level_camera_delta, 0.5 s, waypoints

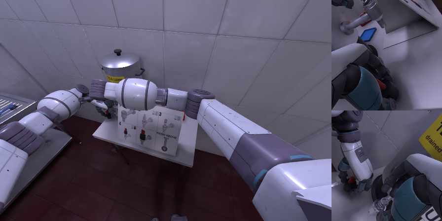R -345 524 518, -2 100 3, -22 -3 97, 41, tips 21 27 153, 33 89 155, 9 88 154. L -462 685 580, -1 100 0, -100 -1 -6, 32, tips 21 -31 153, 34 -84 154, 9 -84 154. Base. Camera 721, 0 74 68, 100 0 0

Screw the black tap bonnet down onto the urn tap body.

R511411458500500500501t500500500i500500500m500500501 L509474495500481500485t502480495i498512497m499509497
